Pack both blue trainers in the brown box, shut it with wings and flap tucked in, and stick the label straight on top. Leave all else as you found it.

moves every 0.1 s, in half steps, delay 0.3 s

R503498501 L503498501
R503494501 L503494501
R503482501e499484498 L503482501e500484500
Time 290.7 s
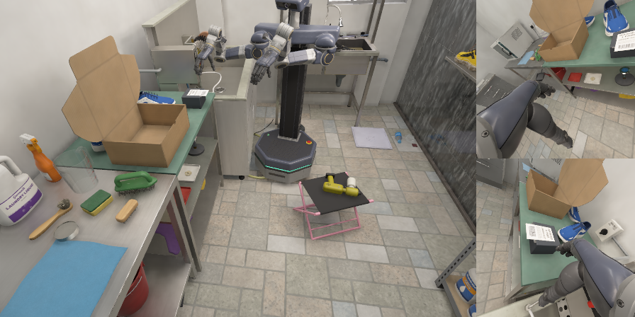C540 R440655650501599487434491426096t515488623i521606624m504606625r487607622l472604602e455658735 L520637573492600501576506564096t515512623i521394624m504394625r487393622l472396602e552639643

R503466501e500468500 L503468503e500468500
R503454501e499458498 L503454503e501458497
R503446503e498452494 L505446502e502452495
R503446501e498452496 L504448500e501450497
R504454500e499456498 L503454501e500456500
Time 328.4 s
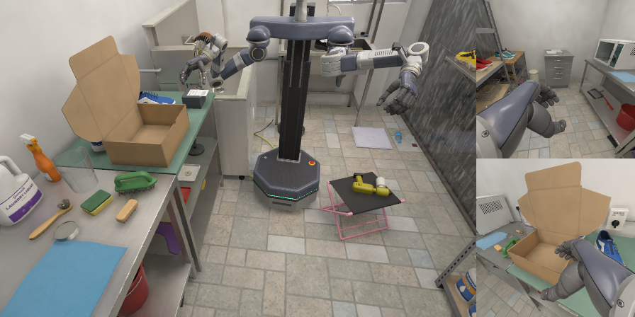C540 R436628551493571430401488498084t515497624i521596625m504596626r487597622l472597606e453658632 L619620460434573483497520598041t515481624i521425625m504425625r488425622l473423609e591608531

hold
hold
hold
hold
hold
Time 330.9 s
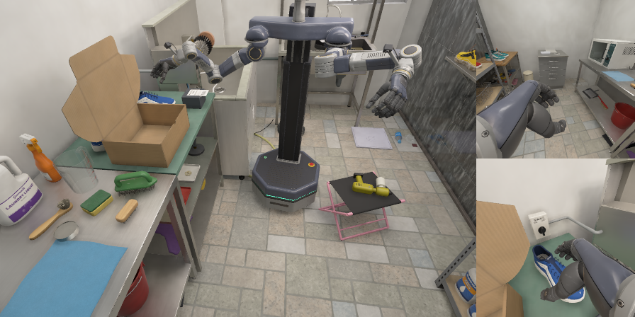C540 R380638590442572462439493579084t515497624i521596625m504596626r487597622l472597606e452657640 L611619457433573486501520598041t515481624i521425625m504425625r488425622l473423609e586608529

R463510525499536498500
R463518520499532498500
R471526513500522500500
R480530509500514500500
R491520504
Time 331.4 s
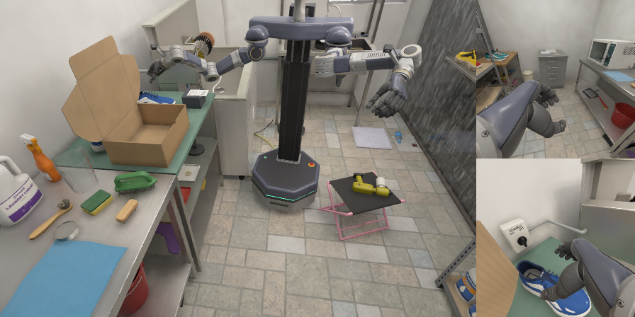C540 R368640598434573483469495595084t515497624i521596625m504596626r487597622l472597606e448650634 L611619457433573486501520598041t515481624i521425625m504425625r488425622l473423609e585608529

R499506503
hold
hold
hold
hold
R505498502
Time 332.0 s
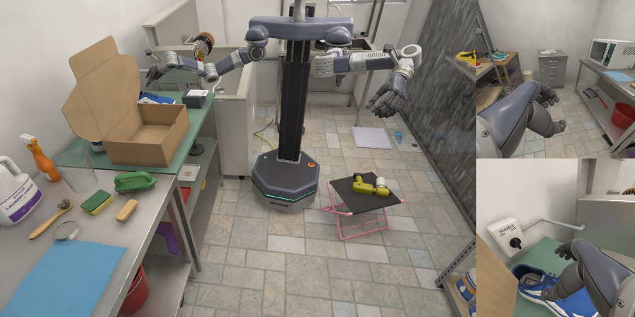C540 R364645599433573489478495597084t515497624i521596625m504596626r487597622l472597606e447650630 L611619457433573486501520598041t515481624i521425625m504425625r488425622l473423609e585608529

hold
R503496503
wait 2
R497518499
R490540498e506514498
R482560494e507518497
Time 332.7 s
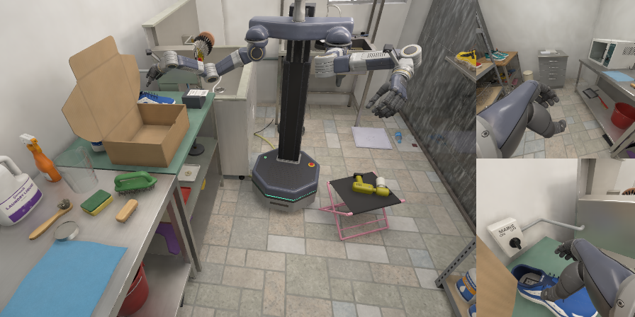C540 R364645600433573489478495597084t515497624i521596625m504596626r487597622l472597606e447650630 L611619457433573486501520598041t515481624i521425625m504425625r488425622l473423609e585608529

R478572494498502501500t500504500i500496500m500496500r500496500l500497501e510520493
R480570493t500505500i500495500
R485560496t500505500i500495500m500495500r500496500
R490548498t500503500i500498500m500499500r500497500l500498501
R493534499t500511501i500494501m500497500l500498501
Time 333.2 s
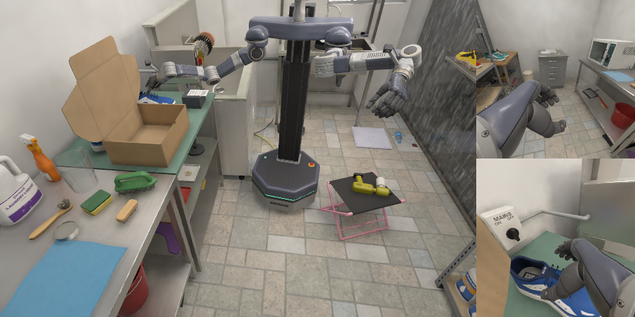C540 R359660598433573489479495598080t515499624i521594625m504594626r487595622l472595607e449654630 L611619457433573486501520598041t515481624i521425625m504425625r488425622l473423609e586608529

R496516502t500503500i500498500m500499500
Rt500507500i500495500m500497500
Rt500496500i500502500m500500499
Rt500497500i500497500m500496500r500496500l500493501
Ri500490500m500488500r500488500l500485501
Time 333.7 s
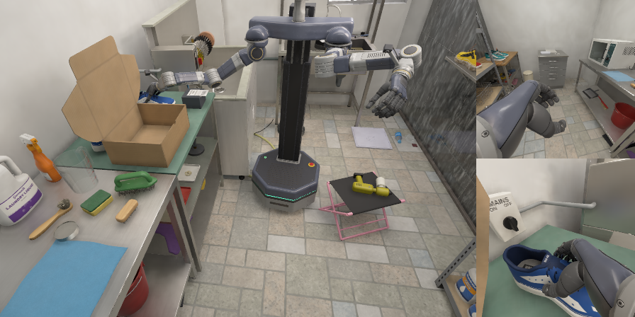C540 R357670597432573489479495598067t515507625i521588626m504590626r487591622l472592608e451658628 L611619457433573486501520598041t515481624i521425625m504425625r488425622l473423609e586608529

Rt500498499l500488501
Ri500489500m500488500r500488500l500502500 L503500501
Rt499500500i500488500m500488500r500488500
Ri500487500m500488500r500500499
Rt500510500i500498499m500500499r500499499l500499500
Rt501526499i500497498m500502498r500498499
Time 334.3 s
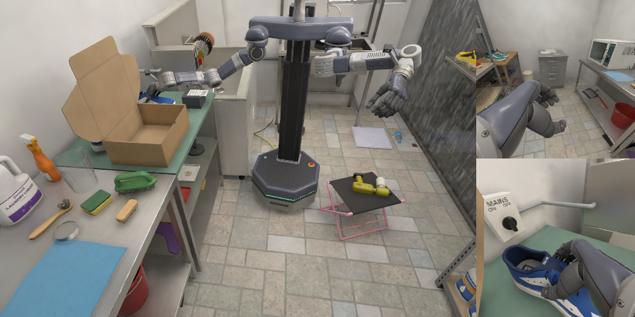C540 R356670598433573489479495598061t516501624i521577626m504577625r487579622l472583609e451658628 L611619457433573486501520598041t515481624i521425625m504425625r488425622l473423609e585608529

Rt501539497i500492497m500499498
Rt501537496i499486496m500493498r501496500l500498500
Ri499482496m500489498
Rt500534495r501494499l500498500
Rl500498500
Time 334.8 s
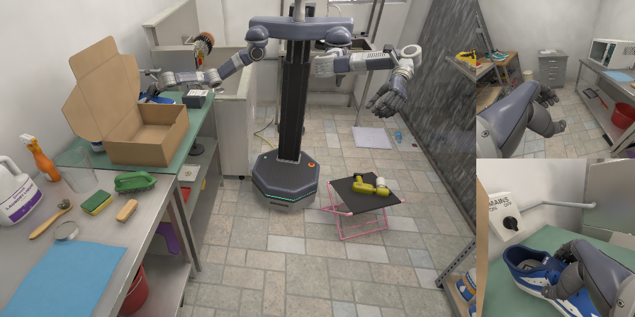C540 R357670597432573489478495598055t516504624i521573625m504576625r487579622l472586609e451658628 L611620457433573486501520598041t515481624i521425625m504425625r488425622l473423609e585608529

hold
R503498501
R503496503m501490497l500498500
R507480506500498500500
R514458512500496500500
R528436525501490502500e500496537
R544424538501482502500
R558422549500474500500t499535495r500494499l500498500
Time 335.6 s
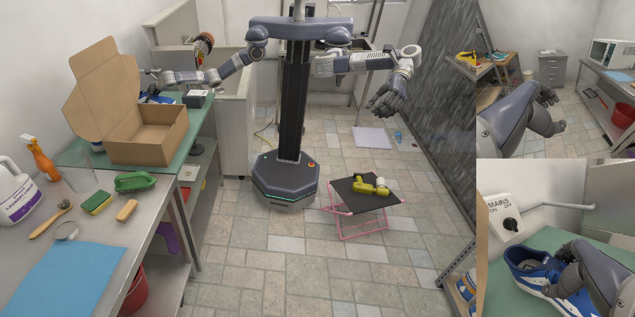C540 R357668598433573488478495597054t517505625i520573625m504575626r488579622l473582609e451658629 L610619457433573486501520598041t515481624i521425625m504425625r488425622l473423609e585608529

R566428552500470500500
R568436547500468500500e526514565
R566440537500464500500e526508561
R561446526500464500500e524510542
R558452512500464500500e519518514
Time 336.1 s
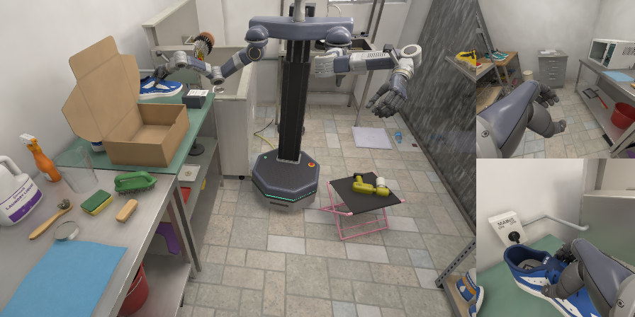C540 R371649609436573475458495591054t516505625i520573625m504575625r487578621l472581609e455660643 L611619457433573486501520598041t515481624i521425625m504425625r488425622l473423609e586608529

R549456498500464500500e511520489
R544462486500464500500e503510486
R535466465500464500500
R528470449500464500500t498535495i500483496l500498500
R518474429500464500500
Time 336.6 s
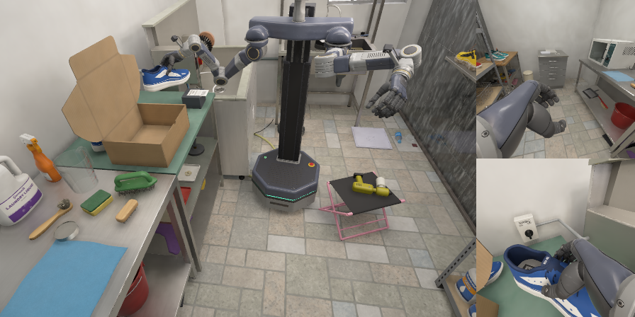C540 R386636611448573455430495571054t516505625i520573625m504575625r487578621l472581609e461664651 L611619457433573486501520598041t515481624i521425625m504425625r488425622l473423609e586608529

R509478414500466500500e475480478
R500484402498470501500e473478468
R494490398498476501500e474478459
R486492397500480500500e474478455
R483494399500482500500e475476452
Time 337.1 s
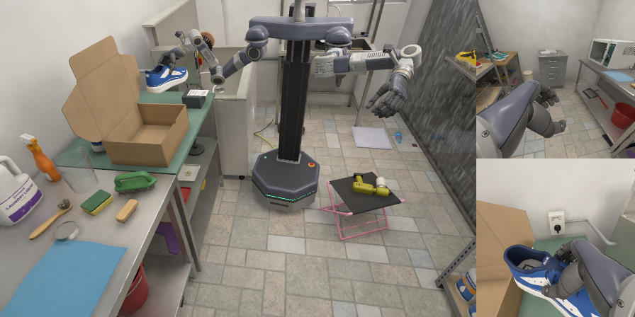C540 R391630592466573441411495544054t516504625i520573625m504575625r487578621l472581609e457661647 L611619457433573486501520598041t515481624i521425625m504425625r488425622l473423609e585608529

R482496401498484501500e478476449
R480498402498486501500e482476447
R477498401500488500500e483472444
R475498400500488500500e484470442
R473500401499490503500e487470440
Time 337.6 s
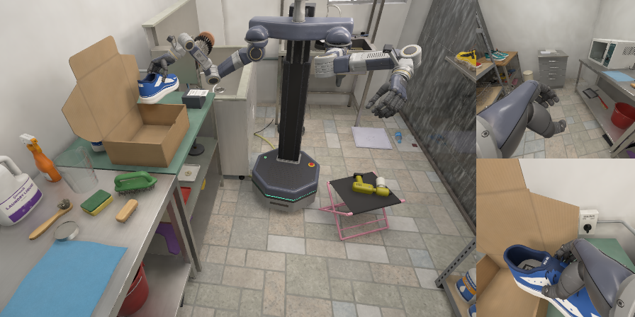C540 R387630563478573435404495527054t516504625i520573625m504575625r487578621l472581609e450655635 L611619457433573486501520598041t515481624i521425625m504425625r488425622l473423609e585608529

R472502403499492503500e490466437
R472500403498492501500e493460433
R470500404498494501500e496456430
R471502406499494503500e502454428
R471502412501494502500e506448428
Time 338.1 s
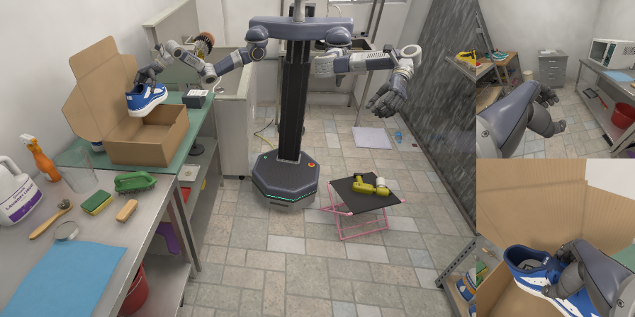C540 R379631535485573433401495516054t516504625i520573625m504575625r487578621l472581609e446646619 L611619457433573486501520598041t515481624i521425625m504425625r488425622l473423609e585608529

R478500433
R486498456498500501500
R494496481t497535495l500497501
R499496498
hold
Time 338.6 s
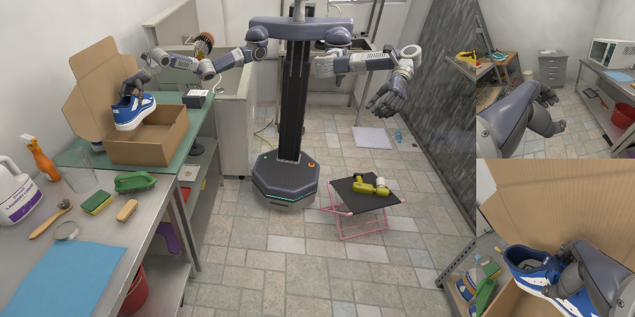C540 R372632512489573433401496511054t516504625i520573625m504575625r487578621l472581609e447634601 L611620457433573486501520598041t515481624i521425625m504425625r488425622l473423609e585608529

Rl500499500
R503498503
R497510503501496502500
R493528505501492502500
R494550507500494500500
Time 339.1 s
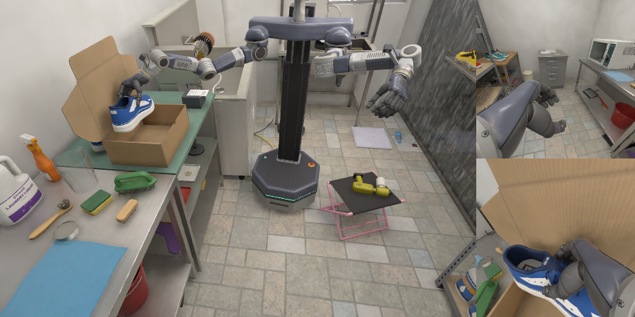C540 R371632510489573432401495511054t515504624i520573625m504575625r487579621l472582609e447632598 L611619457433573486501520598041t515481624i521425625m504425625r488425622l473423609e585608529

R498566505
R501572502
R504572500t500535495l500498500
R505570502
R503564503e508526508
